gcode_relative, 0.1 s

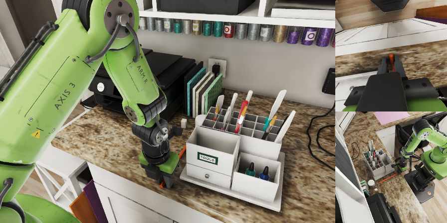R 375 -71 14, 17 0 -99, -3 100 -1, 21. Camera 9 -318 553, 71 43 -56, 48 -87 -6

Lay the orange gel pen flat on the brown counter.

G91 G1 X0.5 Y-0.3 Z5.0 A0.0 B0.0 C0.0 S28.1
